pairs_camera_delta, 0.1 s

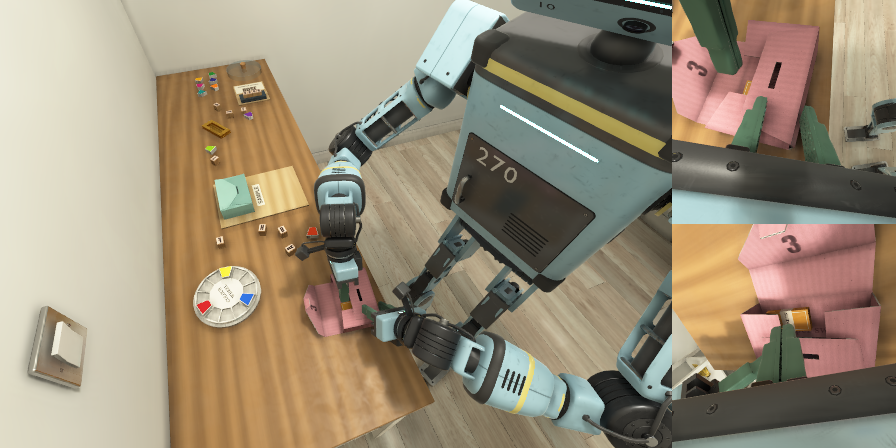R 19 172 758, 7 86 50, -23 -48 85, 0. L 92 203 759, -43 -6 90, 90 -6 42, 36. Base. Camera 1573, 0 -62 -79

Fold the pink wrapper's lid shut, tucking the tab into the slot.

R: position x=-24 y=+0 z=-14 rotation rx=+6.7 ry=-0.5 rz=+0.4 grip=+5 | L: position x=+0 y=+1 z=+1 rotation rx=+0.0 ry=+0.1 rz=-0.1 grip=-1 | base forward=+0 left=+0 turn_left=+0.0
